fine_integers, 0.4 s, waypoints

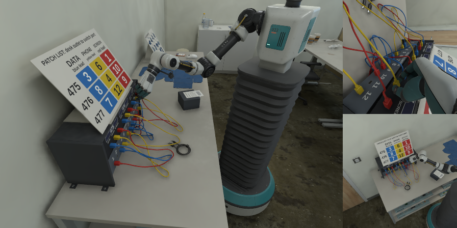R 621 -419 182, 44 -52 -73, 66 74 -13, 1, tips 18 36 124, 16 58 125, 7 45 63, -10 43 56, -22 42 51. Base. Camera 1116 294 683, -59 -56 -58, -69 72 0
62102,-41919,18235,8115,23127,-4924,81,1809,3570,12371,1568,5813,12539,667,4489,6276,-1046,4334,5552,-2222,4225,5072,0,0,0

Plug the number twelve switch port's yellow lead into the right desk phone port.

63027,-43482,18154,7818,23159,-4811,0,1808,6754,10774,2268,2413,10639,662,4469,6294,-1021,4278,5574,-2172,4199,5099,-3,2,0
